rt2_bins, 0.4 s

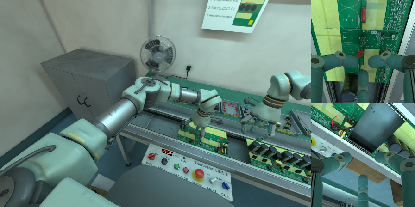R 554 -232 219, -22 -2 -98, 11 -99 -1, 45, tips 0 -31 147, 26 15 147, -27 15 147. L 549 -6 107, 0 0 -100, -84 -55 0, 19, tips 0 18 133, 15 -9 133, -15 -9 133. Base. Head 22 42. Camera 104 73 669, 68 26 -68, 38 -93 3

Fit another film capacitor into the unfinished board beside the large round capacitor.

0 128 128 128 128 128 128 173 128 128 128 128 128 128 128 128 128 130 129 108 128 128 130 221 128 128 128 128 128 128 128 128 128 128 128 128 128 128
